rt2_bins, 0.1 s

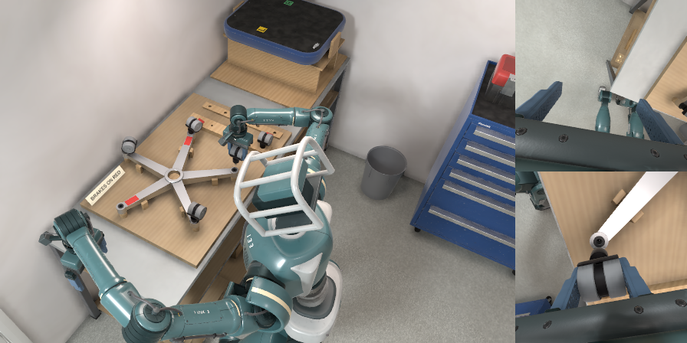R 338 -451 160, 0 0 -100, 98 -18 0, 52. L 508 261 368, 0 0 -100, 0 -100 0, 110. Base. Camera -54 697 1476, 17 -63 -76, -95 -31 5

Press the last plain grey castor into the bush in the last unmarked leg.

0 128 129 126 128 128 128 156 128 128 128 128 128 128 0 128 128 128
